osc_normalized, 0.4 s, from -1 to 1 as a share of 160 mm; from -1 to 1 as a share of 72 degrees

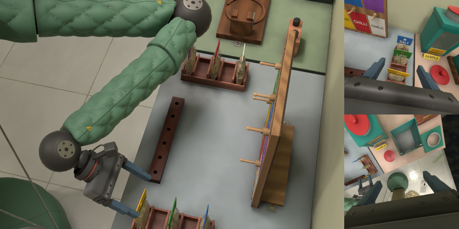R 694 -260 1226, 0 0 -100, 0 -100 0, 110. L 610 79 918, 79 15 -60, 19 -98 0, 85. Base. Camera 901 -350 1950, -25 52 -81, 90 43 -1

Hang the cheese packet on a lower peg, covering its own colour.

[-0.002, 0.003, 0.002, 0.000, 0.000, 0.000, -1.00, -0.010, -0.010, -0.009, 0.000, 0.000, 0.000, -0.55, 0.000, 0.000, 0.000]
